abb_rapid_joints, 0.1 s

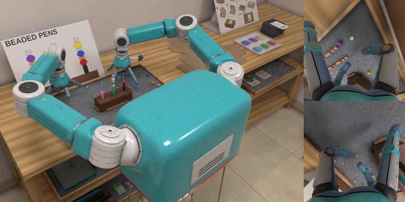R joints 101 39 -93 77 106 -77 -48, 540 -129 76, -1 -1 -100, -23 97 -1, 24, tips 0 -19 111, 92 0 112, 0 19 111, -90 0 114. L joints 91 40 -78 69 -84 86 51, 576 170 81, 0 -1 -100, 100 7 0, 37, tips 0 30 112, 96 0 108, 0 -21 111, -95 0 110. Torso joints 336. Base. Camera -418 564 930, 56 -52 -65, -65 -76 6
T_ROB_R: MoveAbsJ [101.0,38.9,-93.4,77.2,106.1,-76.8,-48.0], vmax, fine, tool0;
T_ROB_R: g_MoveTo 24.2;
T_ROB_R: Set_thumb [0.0,-18.9,111.0];
T_ROB_R: Set_index [92.1,0.0,112.1];
T_ROB_R: Set_middle [0.0,18.7,111.0];
T_ROB_R: Set_ring [-89.9,0.0,113.9];
T_ROB_L: MoveAbsJ [91.2,40.1,-77.8,69.0,-84.4,86.3,51.3], vmax, fine, tool0;
T_ROB_L: g_MoveTo 37.5;
T_ROB_L: Set_thumb [0.0,29.5,112.0];
T_ROB_L: Set_index [96.0,0.0,108.4];
T_ROB_L: Set_middle [0.0,-21.4,111.0];
T_ROB_L: Set_ring [-94.8,0.0,109.9];
Set_torso [335.8];
Set_base [0.0,0.0,0.0];

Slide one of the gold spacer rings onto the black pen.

T_ROB_R: MoveAbsJ [100.6,34.5,-94.3,73.3,106.2,-75.7,-55.8], vmax, fine, tool0;
T_ROB_R: Set_thumb [0.0,-18.8,111.0];
T_ROB_R: Set_index [96.4,0.0,108.1];
T_ROB_R: Set_middle [0.0,18.1,110.7];
T_ROB_R: Set_ring [-93.7,0.0,110.5];
T_ROB_L: MoveAbsJ [89.1,40.4,-78.6,67.3,-85.4,84.4,54.2], vmax, fine, tool0;
T_ROB_L: g_MoveTo 29.7;
T_ROB_L: Set_thumb [0.0,24.3,110.7];
T_ROB_L: Set_index [95.4,0.0,109.2];
T_ROB_L: Set_middle [0.0,-19.4,111.4];
T_ROB_L: Set_ring [-96.6,0.0,108.2];
Set_base [-0.2,0.0,0.0];
